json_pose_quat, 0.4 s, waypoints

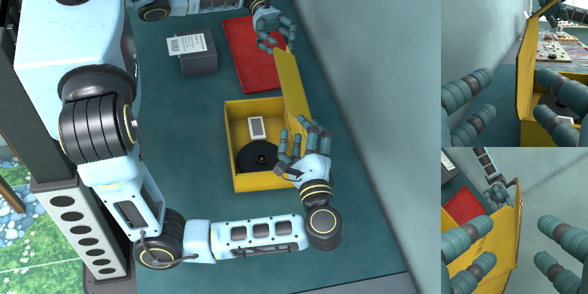R 438 -139 270, 5 100 0, 54 -3 84, 36, tips 19 -25 131, 19 27 131, -19 26 131, -19 -25 131. L 491 203 187, 16 -99 0, -99 -16 -1, 34, tips 19 25 131, 19 -25 131, -19 -25 131, -19 25 131. Base. Camera 195 -658 1022, 8 55 -83, 99 -16 -1
{"right": {"position": [0.438, -0.139, 0.270], "rotation": [0.179, -0.217, -0.674, -0.683], "gripper": 0.036, "thumb": [0.019, -0.025, 0.131], "index": [0.019, 0.027, 0.131], "middle": [-0.019, 0.026, 0.131], "ring": [-0.019, -0.025, 0.131]}, "left": {"position": [0.491, 0.203, 0.187], "rotation": [0.457, 0.536, -0.460, 0.541], "gripper": 0.034, "thumb": [0.019, 0.025, 0.131], "index": [0.019, -0.025, 0.131], "middle": [-0.019, -0.025, 0.131], "ring": [-0.019, 0.025, 0.131]}, "base": [0.000, 0.000, 0.000]}

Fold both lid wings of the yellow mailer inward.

{"right": {"position": [0.445, -0.199, 0.260], "rotation": [0.272, -0.340, -0.620, -0.653], "gripper": 0.035, "index": [0.019, 0.026, 0.131], "ring": [-0.019, -0.026, 0.131]}, "left": {"position": [0.491, 0.202, 0.187], "gripper": 0.035, "thumb": [0.019, 0.025, 0.132]}}
